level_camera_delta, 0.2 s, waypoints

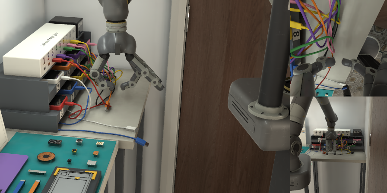R -61 518 1273, 4 100 -7, 99 -4 10, 16, tips 0 -21 158, 30 125 157, 0 18 160, -30 125 157. Base. Camera 1415, 2 39 92, 100 -4 0

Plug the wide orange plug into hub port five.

R498497497500500500499t500500500i500500500m500501500r500500500 B500500500
